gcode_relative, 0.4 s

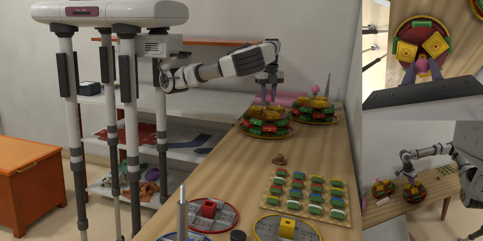R 596 196 147, 2 1 -100, 91 42 3, 32. Base. Camera 654 -1218 479, -29 91 -30, 95 31 1

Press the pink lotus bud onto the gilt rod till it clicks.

G91 G1 X-0.5 Y1.3 Z3.8 A0.0 B0.0 C0.0 S18.4
